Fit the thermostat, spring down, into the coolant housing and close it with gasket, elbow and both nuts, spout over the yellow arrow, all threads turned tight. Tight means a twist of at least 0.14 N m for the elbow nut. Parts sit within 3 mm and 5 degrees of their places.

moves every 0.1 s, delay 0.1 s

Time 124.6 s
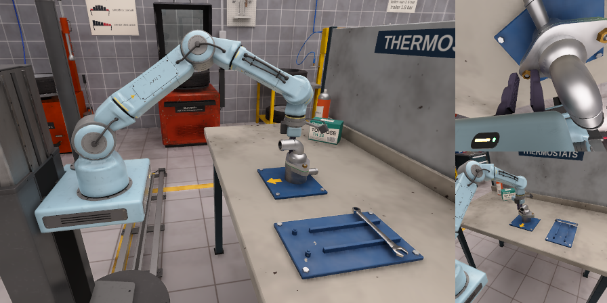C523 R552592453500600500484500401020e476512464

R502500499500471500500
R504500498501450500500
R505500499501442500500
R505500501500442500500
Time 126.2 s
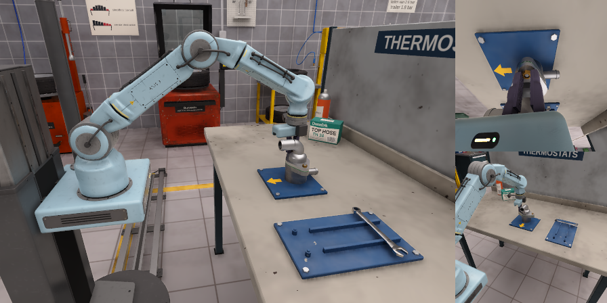C523 R554592456500600500593500536012e479510446

hold
R500500500500507500500
R500500499500528500500
R500500498500547500500
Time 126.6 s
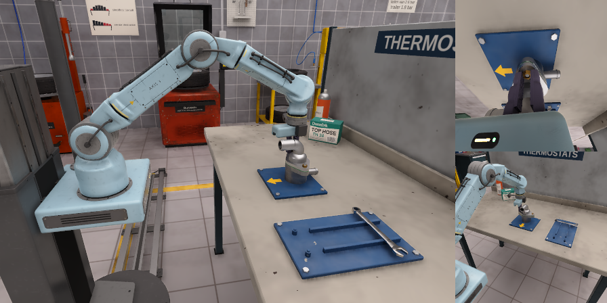C523 R554592455500600500597500526012e479510448

R500501498500555501500
R499501498500558501500
R498501498500558500500
R498501498500559500500
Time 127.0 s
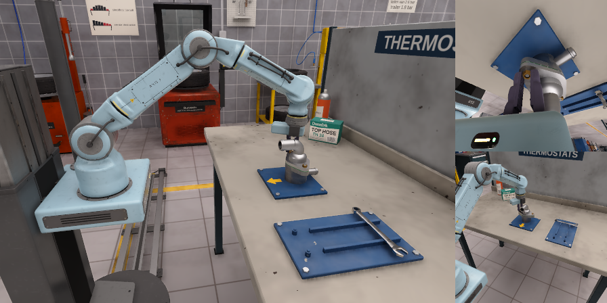C523 R554592454500600500584500446012e478510455

R498501499500559500500
R498501499500555500500e498502514
R498501500500548500500
R498501500500537500500
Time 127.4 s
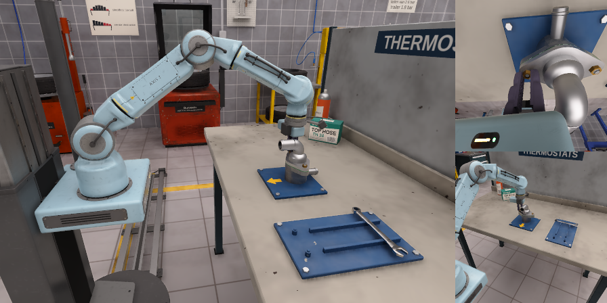C523 R553592454500600500514500401012e477511462

R499501501500523501500
R500501501500511501500
hold
hold
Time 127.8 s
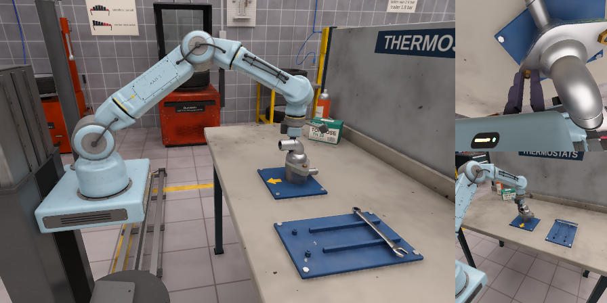C523 R552592454500600500484500401012e477512464

R500501500500499500510
R500501500500499500508
hold
hold
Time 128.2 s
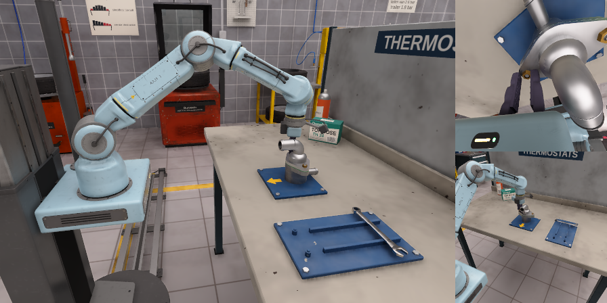C523 R552592453500600500484500401020e477512464

R501501501500494500500
R502500499500473500500
R504500498501452500500
R505500499501443499500
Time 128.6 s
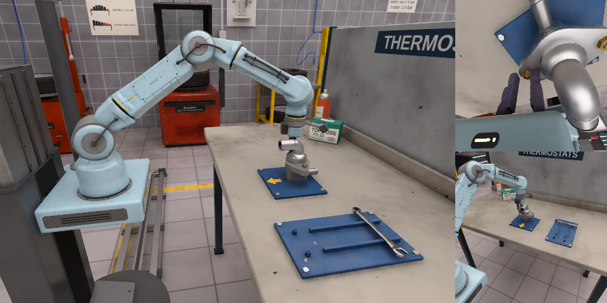C523 R553592453499600500512500401020e477512460

R505500501500442499500
R503499503500441500500
R503499503500442500500
R502499504500442500500
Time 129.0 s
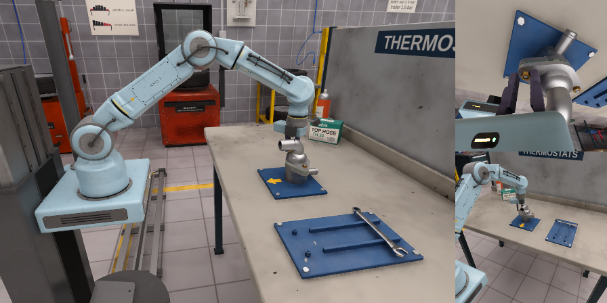C523 R554592454500600500585500447020e479511453

R501500504500445500500e502499483
R500500504500453500500
R500500502500464500500
R498500502500477500500
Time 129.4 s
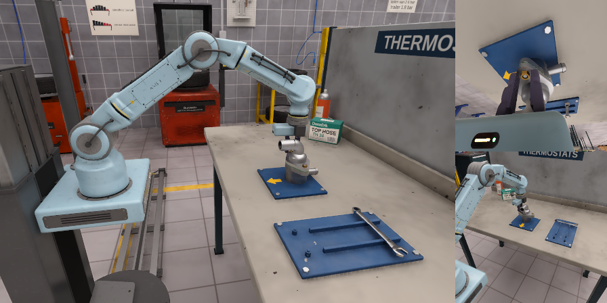C523 R555592456500600500598500520020e480511447

R497501500500489500480
R498500500500497500500
R499500501500499500500
hold
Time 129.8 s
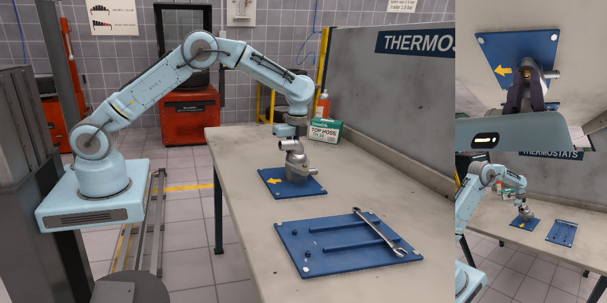C523 R554592456500600499593500536013e479510447

R500500500501506500500
R500500499500526500500
R500500498500546500500
R500501497500555500500
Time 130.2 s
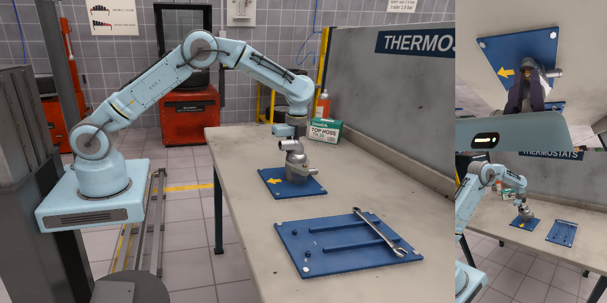C523 R554592455500600500598500519012e479510448

R499501497500559501500
R498501498500557501500
R498501498500557500500
R497501499500559500500e498501514
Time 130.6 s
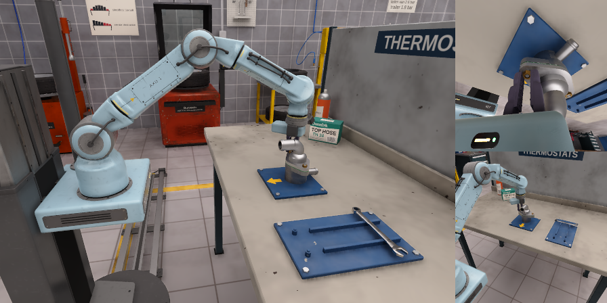C523 R554592454500600500572500431012e478511457

R497501499500558500500
R497501500500548500500
R498501500500538500500
R499501501500524500500
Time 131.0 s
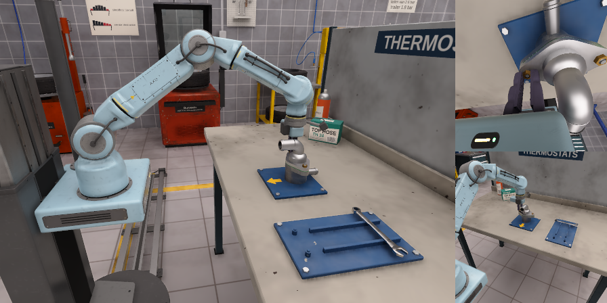C523 R553592454500600500508500400012e477511461

R499501501500511500510
R500501501500504500508
hold
R500501501
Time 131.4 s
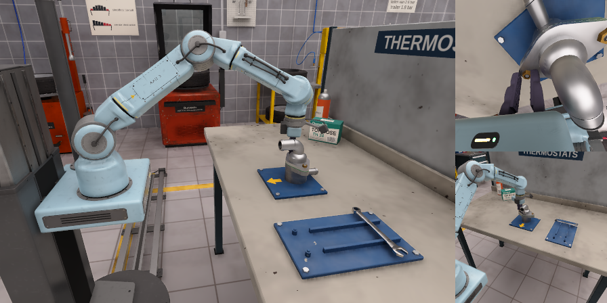C523 R552592453500600500484500401020e477512464

R500501501500495500500
R502501499501475500500
R504501498501452500500
R505500499500442500500
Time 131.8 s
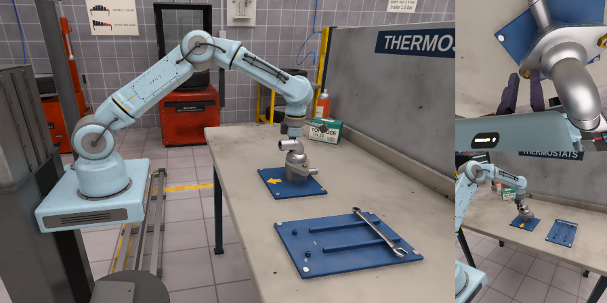C523 R552592453500600500499500400020e477512462

R504499501500442500500
R504499503500442500500
R503500503500442499500
R502500504500441499500
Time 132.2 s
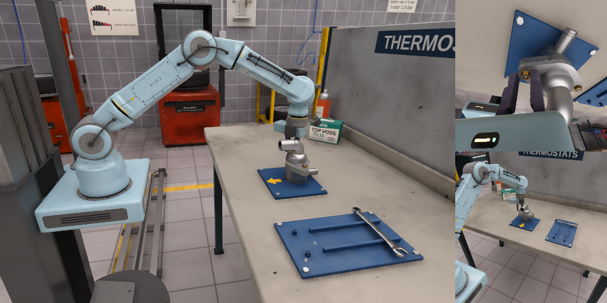C523 R554592454500600500583500445020e479511453

R501499504500444500500
R501500504500452500500e502500485
R500500503500462500500
R498500501500476500500
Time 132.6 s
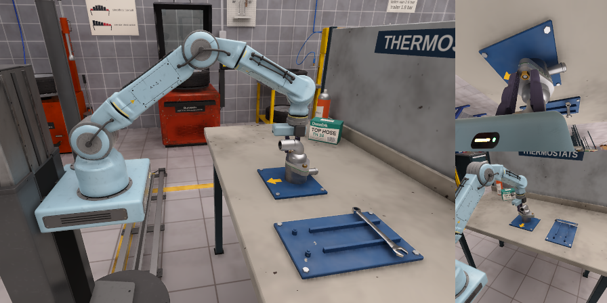C523 R555592456500600500599500513020e479511448

R497500501500488500480
R497500500
hold
hold
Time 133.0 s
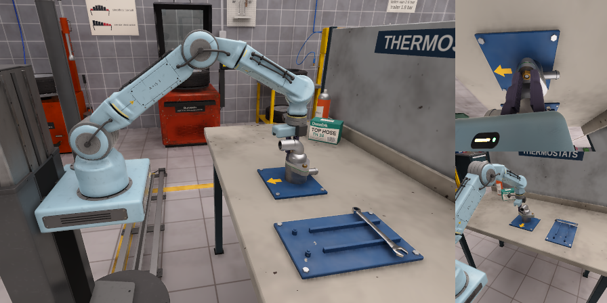C523 R554592456500600500593500536013e479510446

R500500500500500500500
hold
R500500500500504500500
R500500499500523500500
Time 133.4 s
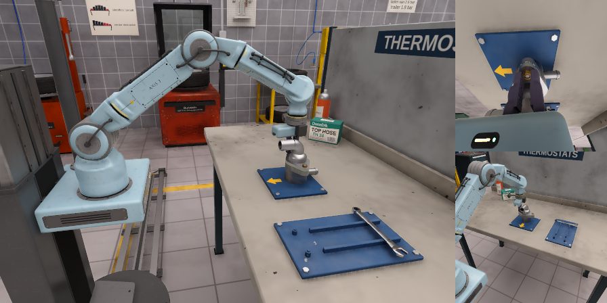C523 R554592456500600500593500536012e479510446

R500501498500544501500
R500501497500555501500
R499501497500558500500
R498501497500558500500
